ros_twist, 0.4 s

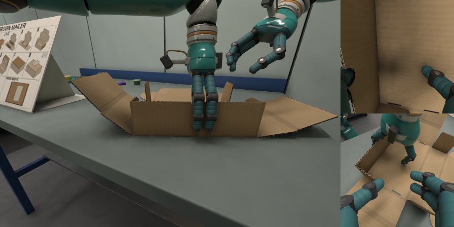R 566 -149 132, -31 62 -72, 83 54 10, 42, tips 0 -30 145, 12 29 146, -12 29 147. L 487 -40 27, -17 -2 -98, 98 3 -17, 85, tips 0 49 144, 12 -52 146, -12 -53 146. Base. Head 4 22. Camera 194 6 151, 92 6 -38, 6 -100 0

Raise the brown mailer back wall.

right_twist: {linear: {x: 0.075, y: 0.034, z: 0.030}, angular: {x: 0.26, y: 0.82, z: -1.20}}
right_gripper: {position: 0.050}
right_thumb: {thumb_x: 0.000, thumb_y: -0.006, thumb_z: 0.000}
right_index: {index_x: 0.000, index_y: 0.006, index_z: 0.000}
right_middle: {middle_x: 0.000, middle_y: 0.006, middle_z: 0.000}
left_twist: {linear: {x: 0.000, y: 0.000, z: 0.000}, angular: {x: 0.00, y: 0.00, z: 0.00}}
left_gripper: {position: 0.088}
left_thumb: {thumb_x: 0.000, thumb_y: 0.000, thumb_z: 0.000}
left_index: {index_x: 0.000, index_y: 0.000, index_z: 0.000}
left_middle: {middle_x: 0.000, middle_y: 0.000, middle_z: 0.000}
cmd_vel: {linear: {x: 0.000, y: 0.000}, angular: {z: 0.000}}
head: {pan: 0.00, tilt: 0.00}
